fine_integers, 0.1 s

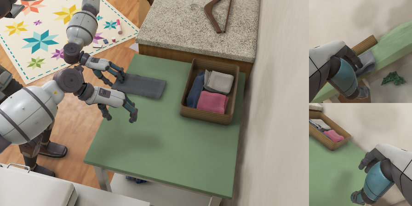R 707 -197 177, 17 3 -98, 98 14 17, 70, tips 21 13 153, 30 103 155, 5 103 155. L 559 136 2, 58 -2 -81, -81 3 -58, 57, tips 22 -19 153, 30 -97 155, 6 -97 154. Camera 1004 -855 1079, -16 63 -76, 97 23 -1
70726,-19736,17734,19855,22810,2070,6966,2104,1280,15329,3028,10253,15452,528,10319,15464,55921,13622,226,-18323,19037,-6124,5704,2174,-1920,15346,2985,-9669,15467,611,-9658,15446

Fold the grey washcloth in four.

70730,-19733,17717,19884,22795,2081,7010,2110,1283,15327,3024,10276,15453,531,10341,15467,56402,13636,-37,-17587,18280,-7068,5085,2174,-2520,15346,2985,-9269,15467,611,-9458,15446
